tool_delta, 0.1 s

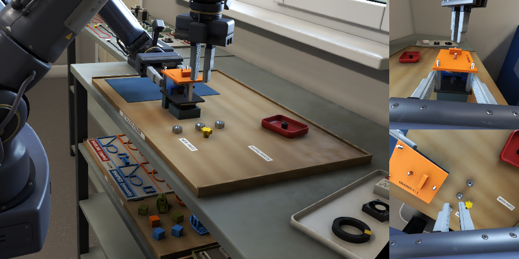R 34 273 949, 0 100 0, 92 0 -39, 16. L -22 325 1070, 45 13 -88, -89 0 -46, 65. Camera 405, 3 39 92, 100 -8 0

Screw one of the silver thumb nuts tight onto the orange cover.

R486513549500500446511 L499500501500500500490
